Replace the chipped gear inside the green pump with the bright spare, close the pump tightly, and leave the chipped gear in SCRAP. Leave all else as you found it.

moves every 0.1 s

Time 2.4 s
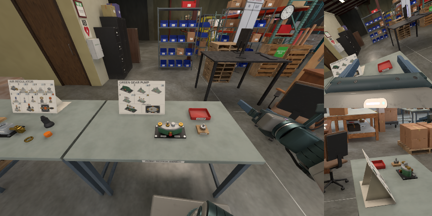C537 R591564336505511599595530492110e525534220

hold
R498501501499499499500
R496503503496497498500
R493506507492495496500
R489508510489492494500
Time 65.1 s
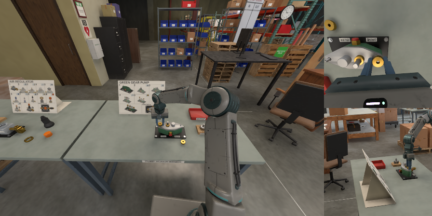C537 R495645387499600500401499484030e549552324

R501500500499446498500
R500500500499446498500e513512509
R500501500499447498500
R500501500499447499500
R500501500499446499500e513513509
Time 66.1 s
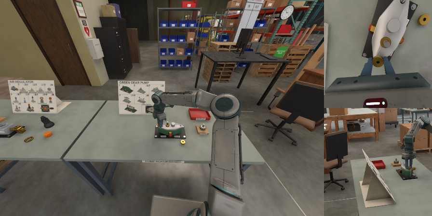C537 R495645387500600500551500414030e562565332

R499501500498447499500
R499501500498447499500e509518509
R499501500499447499500
R499501500499446499500e507517508
R499501500498446498500
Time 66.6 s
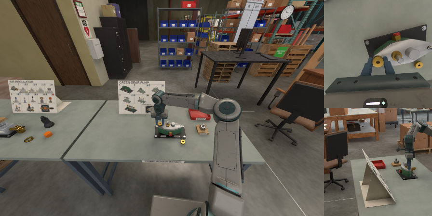C537 R495644387499600501600501493030e568574336

R499501500498450498500e504516508
R499501500499468499500
hold
R499501500500498499500
hold
R500500500500500500500
hold
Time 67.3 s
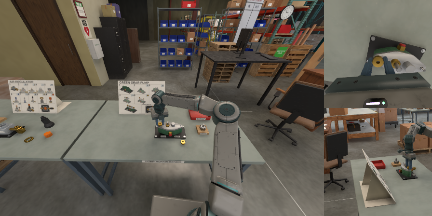C537 R495644387499600500595501531030e569578338

hold
hold
R499501500500501500511
R499501500500506499500
R500501500501523500500
R500500499501541500500
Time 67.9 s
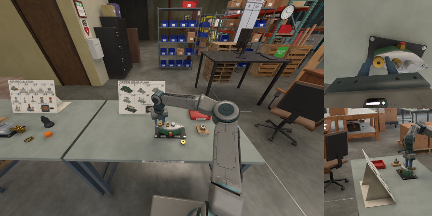C537 R495645387500600500599500517041e568577338

R501500499501551501500e494486494
R500499500501553501500
R500500500501553501500e493486494
R500499500501553501500
R500500500501553501500
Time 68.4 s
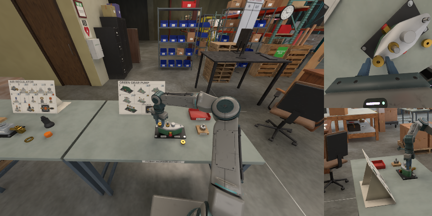C537 R495645387500600500572500430041e565569334

R501500500501553501500e491486492
R500499499501553501500
R500499500501553500500
R500499500501553500500e488487493
R500500500501553501500
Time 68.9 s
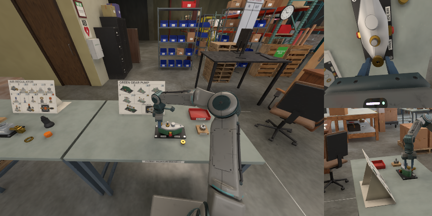C537 R495645387500600500484500401041e559561330

R502500500501553501500
R501499500502553501500
R500499499501553500500e487489492
R500499499501553501500
R500500500501553501500
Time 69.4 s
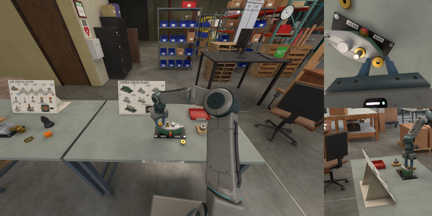C537 R495645387500600500409500457041e552555326

R500499500501553501500
R500499500501553501500e487492494
R501499500501553500500
R501500500501553500500
R499500500501549501483
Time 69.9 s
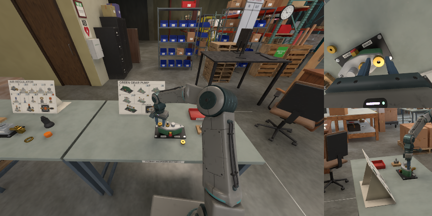C537 R495645387500600500413500550041e544550322

R500500499501532501500
R501499499500510500500
R501499499500482500500e508503503
R501500499499459499500
R501500499499448499492
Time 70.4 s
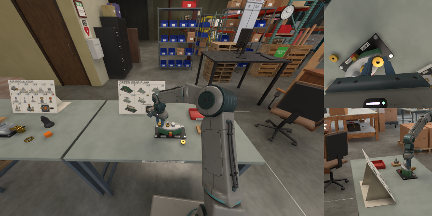C537 R495645387500600500414500551030e544550322

R501500499499446499500e516508508
R501500499498446499500
R501500499498445498500
R501500500498446498500
R501500500499446498500e514513510
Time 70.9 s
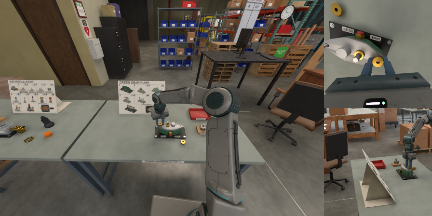C537 R495645387499600500410499457030e552555325

R500501500499446498500
R500501500499447499500
R500501500499447499500e513513509
R500501500499446499500
R500501500499446499500e512515509
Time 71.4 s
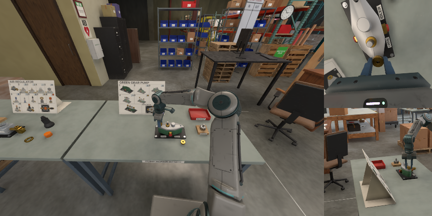C537 R495645387500600500484500401030e559561330

R500501500499447499500
R500501500499447499500e511517509
R500501500499447499500
R499501500498446499500
R499501500498446498500e508517509
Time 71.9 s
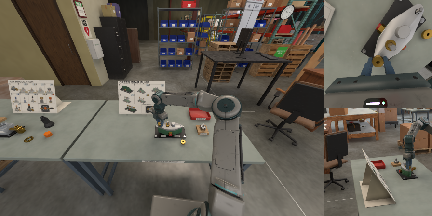C537 R495644387499600501573501431030e565569334

R499501500498447498500
R499501500498447499500
R499501500498446499500e506517508
R499501500499450499500
R499501500499468499500
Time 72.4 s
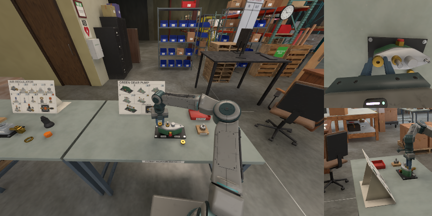C537 R495644387499600500599501511030e569577338

hold
R499501500500498499500
hold
R499501500500500499511
R499501500500501499500
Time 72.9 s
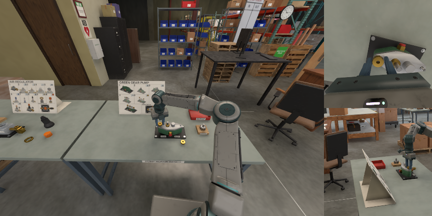C537 R495644387499600500595501530041e569578338

R499501500500506499500
R500500500501523500500e498495498
R501500500501542501500
R501500500501551501500
R500499500501553500500e492485494
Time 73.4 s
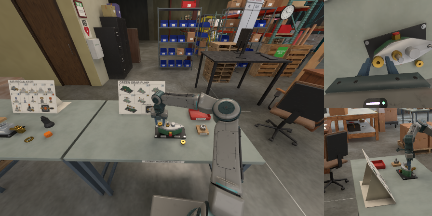C537 R495645387500600500596500471041e567574336

R500499499501553500500
R500500500501553501500
R500500500502553501500e492486492
R500500500502553501500
R501500499501553501500
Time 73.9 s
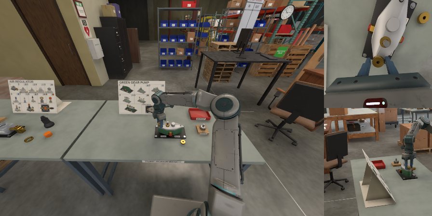C537 R495645387500600500531500405041e563566333

R500499500501553501500
R500499500501553501500e489487493
R500499500501553501500
R501500500501553501500
R501499500501553501500
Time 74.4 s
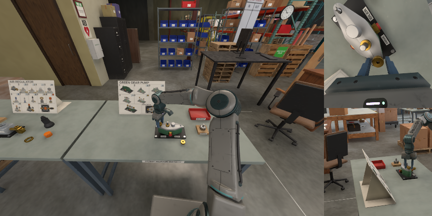C537 R495645387500600500447500415041e556558328

R500499500501553501500e488489493
R500499500501553500500
R501500500501553500500
R500500499501553501500
R501500499501553501500e488492492
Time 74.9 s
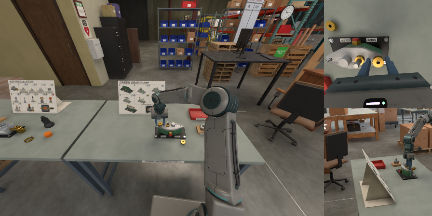C537 R495645387500600500400500505041e549553324

R501499500501553501500
R500499500501553501500
R499499500501549501483
R500500500501532500500
R501500500500510500500
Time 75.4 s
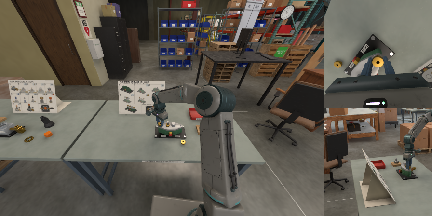C537 R495645387500600500430500572030e542549321

R501500499500482499500e508503503
R501500500499460499500
R501500500499448499492
R501500500499446499500
R501500500499446498500e515510509
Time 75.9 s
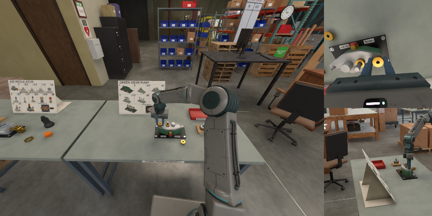C537 R495644387499600501400499505030e548551323

R501500500499446498500
R501501500498446498500
R500501500499447498500
R500501500499447498500e513512509
R500501500499447498500
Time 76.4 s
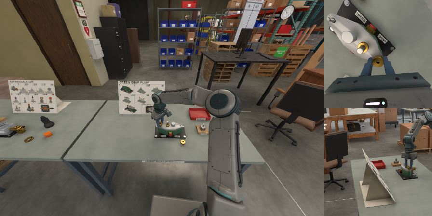C537 R495644387499600500432500427030e555557327

R500501500499446498500
R500501500499446499500e513515509
R500501500499447499500
R499501500499447499500
R499501500498446499500e511516510
